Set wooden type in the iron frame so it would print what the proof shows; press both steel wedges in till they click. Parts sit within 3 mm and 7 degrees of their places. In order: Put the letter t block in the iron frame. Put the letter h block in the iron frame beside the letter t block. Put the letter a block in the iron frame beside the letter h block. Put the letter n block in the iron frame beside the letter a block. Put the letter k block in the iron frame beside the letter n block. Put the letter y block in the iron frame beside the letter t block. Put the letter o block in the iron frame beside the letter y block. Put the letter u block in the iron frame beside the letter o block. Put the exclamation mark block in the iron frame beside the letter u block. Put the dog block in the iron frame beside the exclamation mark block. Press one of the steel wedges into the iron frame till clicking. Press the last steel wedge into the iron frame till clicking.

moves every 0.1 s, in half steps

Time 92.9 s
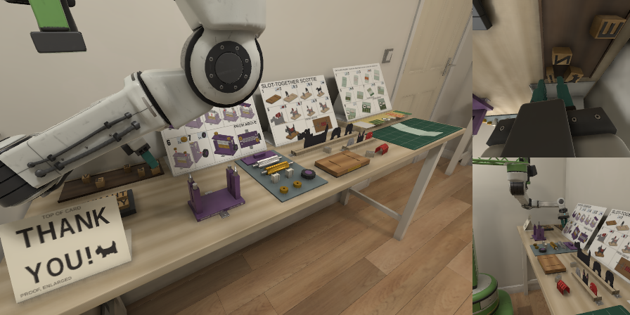C527 R419590419527594523435500576024e409539323

hold
hold
hold
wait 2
R501508502502498499500
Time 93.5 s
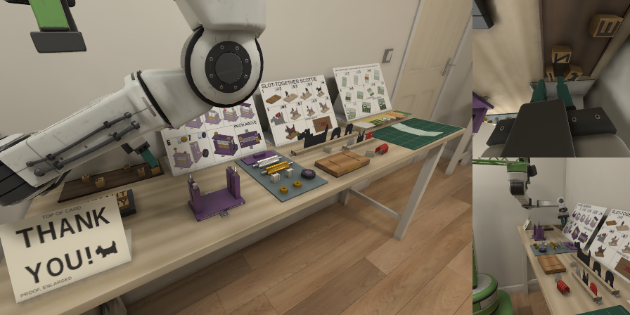C527 R419590419527594523435500576024e408538323

R501516502e502504499
R501522502
R500522500500500500483
R502514499
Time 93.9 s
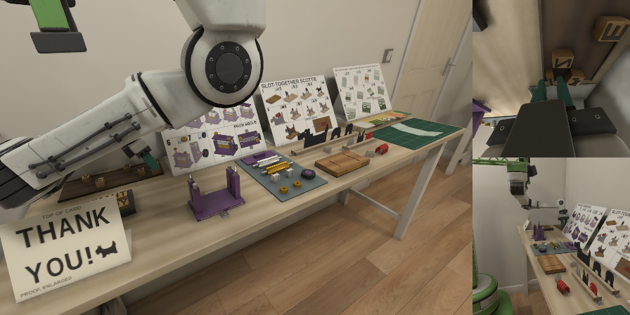C527 R419593419527593524435500576024e409540323

R499506498
hold
R500500500
hold
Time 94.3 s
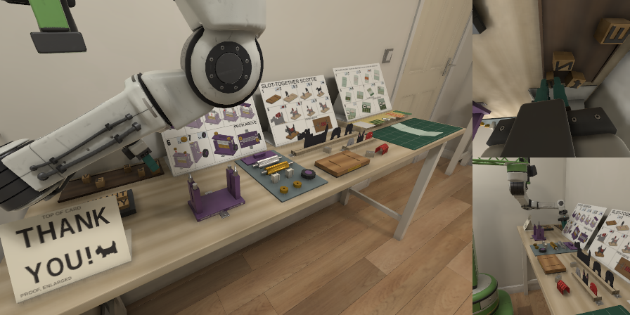C527 R419595419527593524435500576013e409541323

hold
hold
hold
R500488500
R500474500
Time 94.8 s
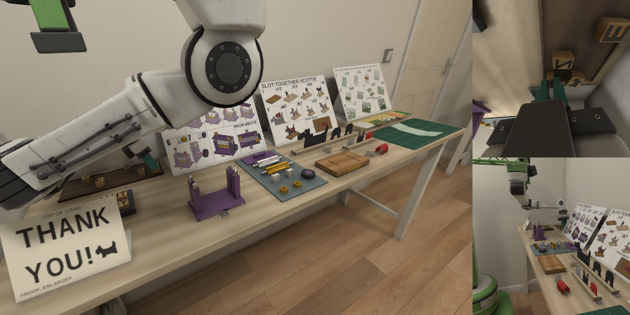C527 R419594419527593524435500576013e409540323

R500462500
R501456497500504500500
R496464477498520501500
R486478453500540500500
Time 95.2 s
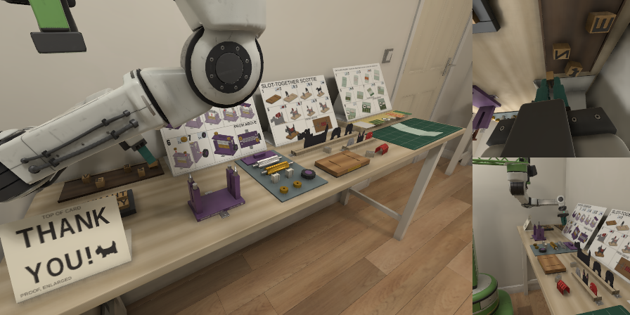C527 R418585416529594520443500582013e408536322

R473484423500566500500e498470469
R467486401498586501500e496460465
R463488390498594501500e497460464
R461494386497594499500e500464465
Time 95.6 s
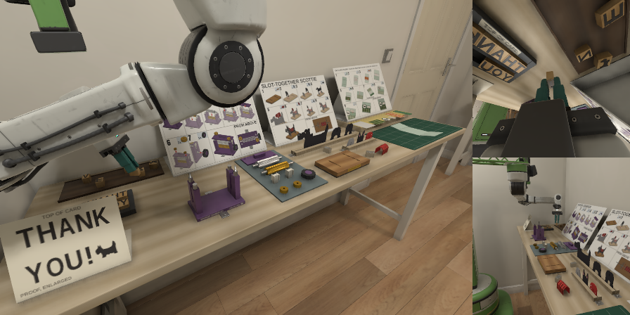C527 R412583398535594503494499600013e407529315

R461498386497594499500e502462464
R459504387498596501500e504460463
R454510388498596501500e504448460
R456512394498592501500e506444459
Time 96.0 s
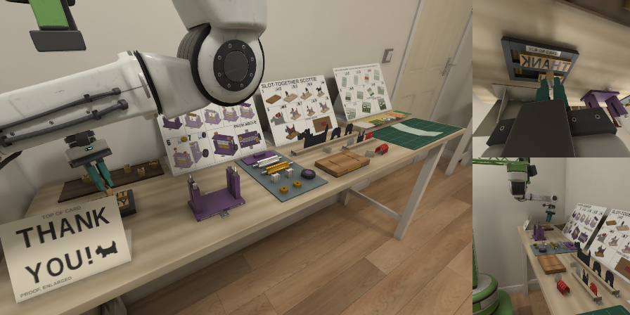C527 R401584370526594477567500575013e408520306

R466514415498574501500
R477514442500552500500
R487512470500528500500
R495512491
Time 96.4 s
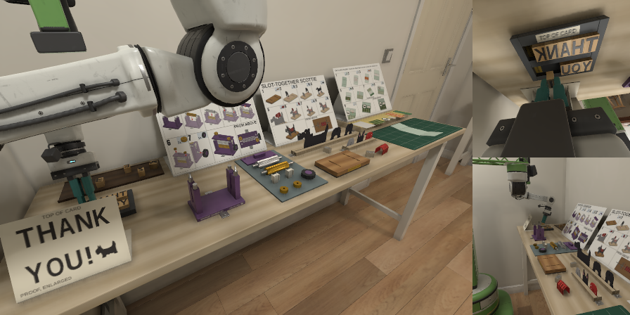C527 R397587360517594470587500549013e410515300

hold
hold
R500500500
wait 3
R502508499510500506500
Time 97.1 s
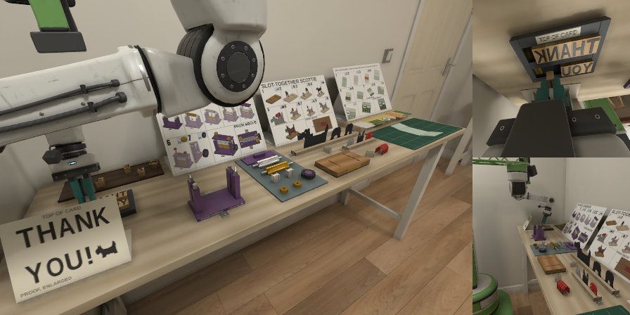C527 R397588360517594470587500549013e410516300

R502516499518498510500
R502516499515498510500
R500516500508500505500
R502510499
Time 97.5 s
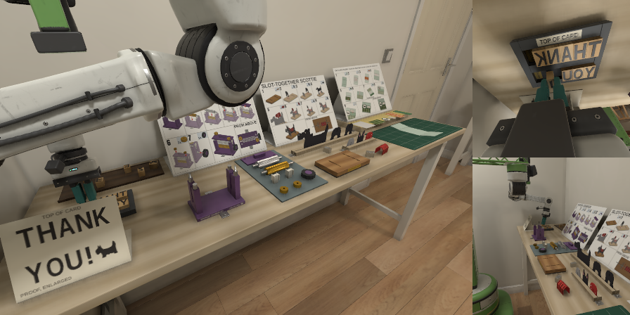C527 R397592360512597479587500550013e414519294

R502504496
R501504497494500497500
R498508501489500493500
R499512503486500492500
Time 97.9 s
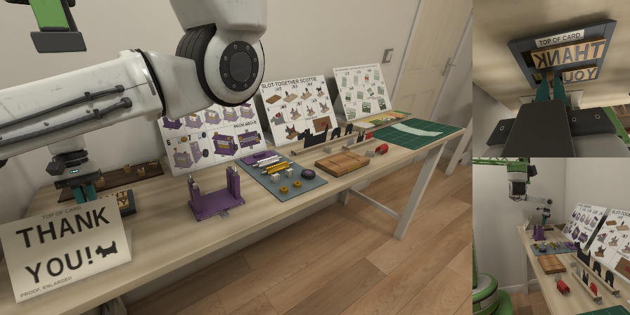C527 R397593359513596477587500550013e413519297

R499510503486500492500
R503508505
R505504504
R504500502
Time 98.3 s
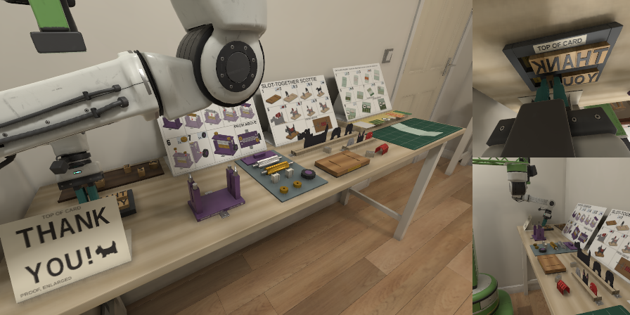C527 R397595360517594469587500550013e411520301

hold
hold
R501500502500500500510
R500500500500500500506
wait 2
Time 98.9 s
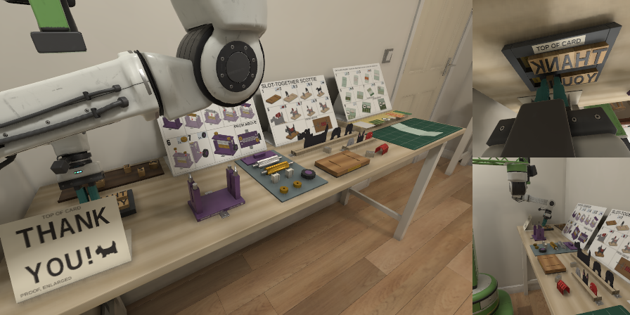C527 R398595360518594469587500550017e411520301

hold
hold
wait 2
R501478502e497482499
R502460503500502500521e496472498
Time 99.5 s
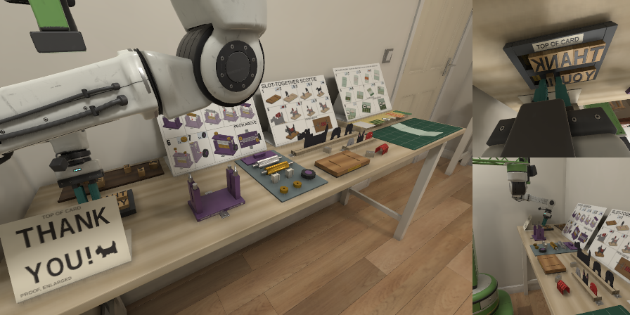C527 R398592361517594469587500549019e410519301

R502466511504510502500e495476503
R504482526506520503500e495494508
R507488547512536505500e493506516
R508488565517550506500e491508524
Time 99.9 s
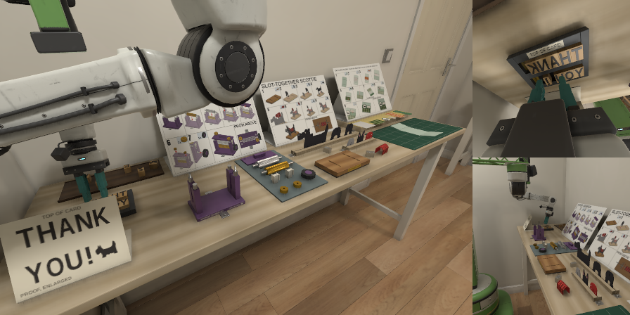C527 R399588368509596473595500531036e409517303

R511488577522560506500e489502528
R514490587525566504500e488500530
R517492592527568498500e489506532
R517494592527568495500e493522532
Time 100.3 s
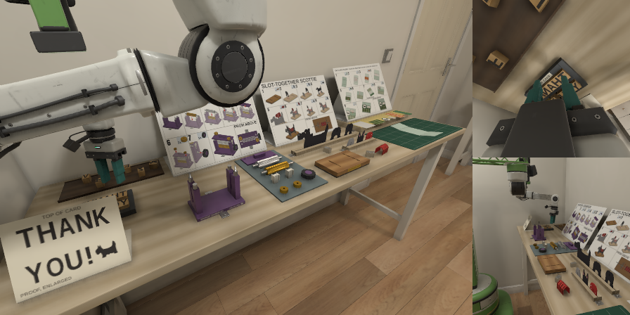C527 R402586387499600490598499482040e407518310

R519496591526566494500e495534535
R522498592524566490500e493528539
R523500591522568487500
R523500591523568484500
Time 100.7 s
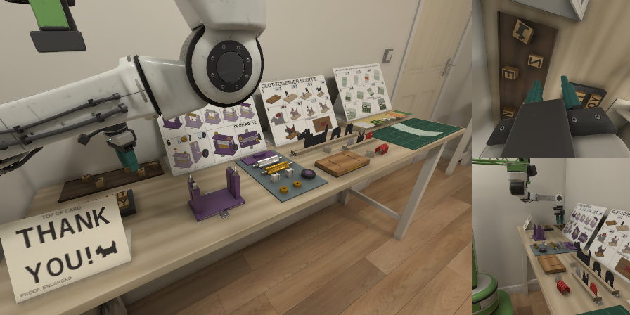C527 R406585407507599507577499436040e405523319

R524502588519568482500
R527504584517568481500
R525506578514562480500
R521510567512554481500e498514575
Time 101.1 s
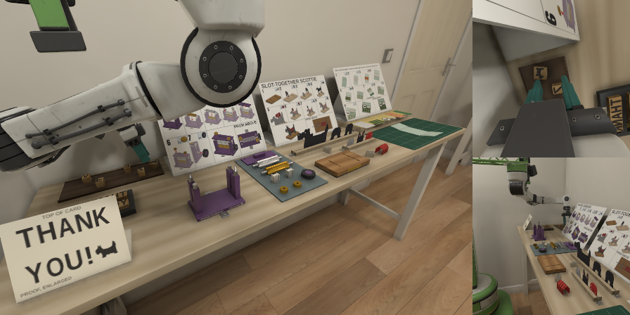C527 R412587425527596510538499407040e404530334

R515508549508542486500e501508560
R512508532504528491500e502508543
R506510515501514495500
R502512503
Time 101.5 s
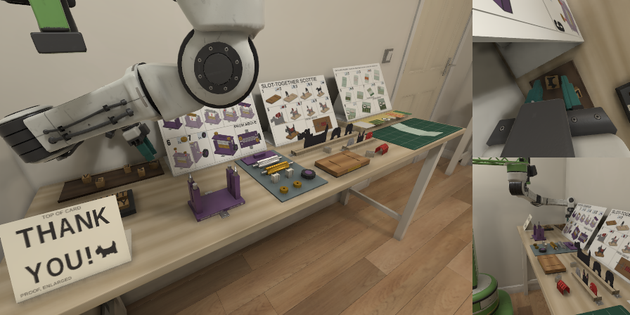C527 R414589430535594507521500402040e404531345

R500506500
hold
hold
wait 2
R500508500502502499500
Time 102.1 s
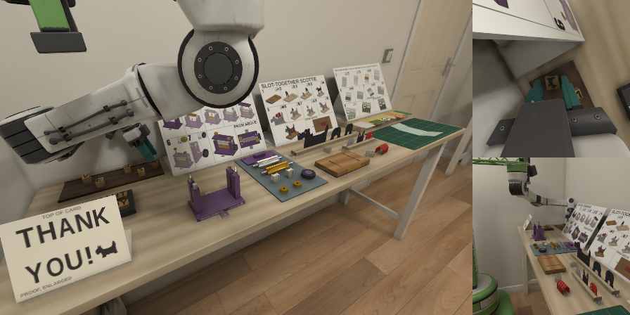C527 R414589431534594507521500402040e404532345

R500518500502504499500
R499524498
R500522500500500500481
R500514500
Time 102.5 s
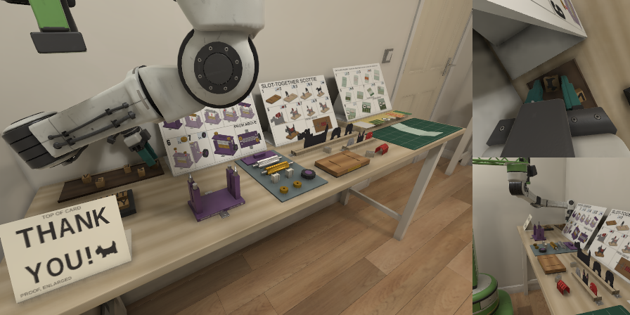C527 R414594431535593507519500402040e405534345

hold
R500500500
hold
hold
hold
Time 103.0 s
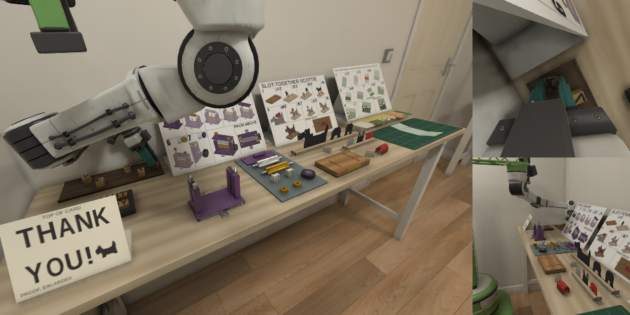C527 R414595431535593507519500402029e405535345

R500488500
R500476500
R502462499
R501458497
